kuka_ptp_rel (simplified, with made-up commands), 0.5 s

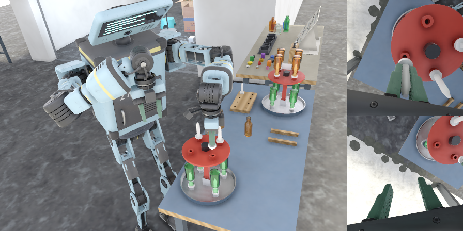R joints 111 26 -70 90 100 -114 83, 455 -126 454, 1 0 -100, 26 97 0, 46. L joints 107 13 -93 67 -84 91 -76, 547 61 300, 0 -1 -100, -75 66 0, 12. Torso joints 504. Base. Camera 1230 -495 995, -72 43 -54, 56 82 -11

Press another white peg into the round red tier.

R: PTP_REL {A1 -0.01, A2 0.00, A3 -0.01, A4 -0.05, A5 -0.02, A6 0.01, A7 -0.05}
L: PTP_REL {A1 -3.48, A2 0.07, A3 -1.47, A4 0.00, A5 -2.27, A6 -3.36, A7 -0.15}
L: GRIP(0.0)
